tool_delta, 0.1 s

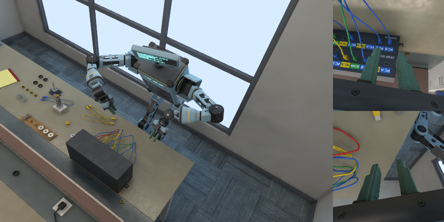R -225 1419 1292, 49 87 -5, 11 -1 99, 27. L 73 1373 1025, -46 77 -44, 70 0 -72, 27. Base. Camera 1568, 9 72 68, 99 -12 0

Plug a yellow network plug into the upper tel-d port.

R500500500 L500500500 B494473500
